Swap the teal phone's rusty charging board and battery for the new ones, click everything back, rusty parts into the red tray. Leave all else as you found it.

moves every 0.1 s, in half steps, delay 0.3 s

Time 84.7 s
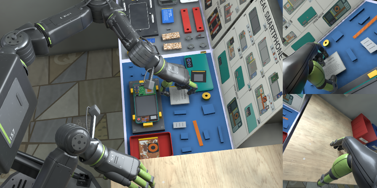C552 R464774391500600499598500480096t515488623i521606624m504606625r487607622l472604602e398756336 L499815487500600500400500500036t515488612i516418613m506457574r490460566l478461560e436771553

hold
hold
L496500498i500500501
L496498498
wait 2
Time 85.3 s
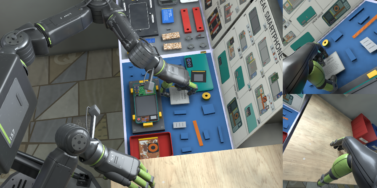C552 R464774391500600499598500480096t515488623i521606624m504606625r487607622l472604602e398756336 L499816487501600500400501500036t515488612i515418612m506457574r490460566l478461560e436771553

Li500501500
Lt501495495i501506495
hold
Lt501497497i501502497
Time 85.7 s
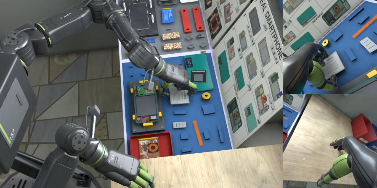C552 R464774391500600499598500480096t515488623i521606624m504606625r487607622l472604602e398756336 L499816487500600500400500500037t515488612i515417613m506457574r490460566l478461560e436771553

Lt500496500i501504499m500500499r500500499l501500499
Lt500492499i501508497m500500497r500500497l501500497
Lt500497499i500503499m501500500r500499500l501500500
Li500501500m500500501r500500501l500500501
